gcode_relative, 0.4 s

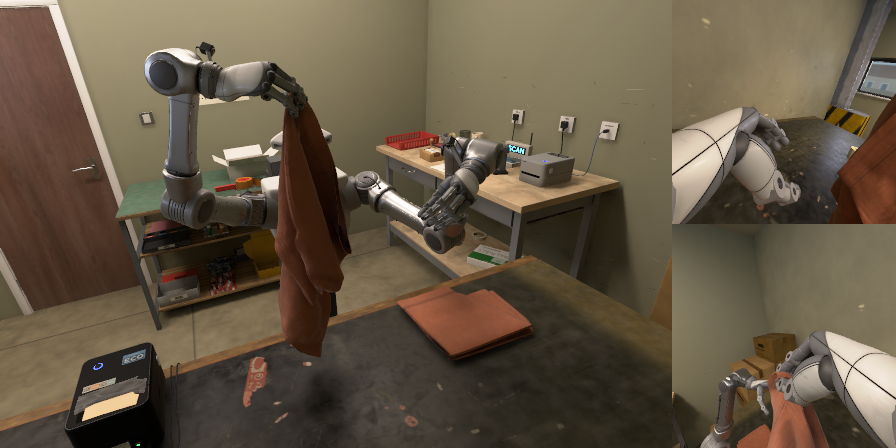R 595 -145 682, -18 77 -61, 81 47 35, 0, tips 19 53 131, 27 62 137, 7 59 136, -12 52 132. L 699 97 422, -15 -79 -60, -91 34 -22, 59, tips 12 -13 134, 25 -88 135, 6 -89 135, -11 -89 131. Base. Camera 1349 -341 768, -86 30 -42, 36 93 -8

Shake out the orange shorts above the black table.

T1 G91 G1 X-4.6 Y1.1 Z0.2 A0.0 B0.1 C2.5 S0.0
T1 M100 (thumb) 0.0 0.1 -0.9
T2 G91 G1 X1.1 Y-5.1 Z-0.3 A0.2 B0.3 C-3.1 S59.1
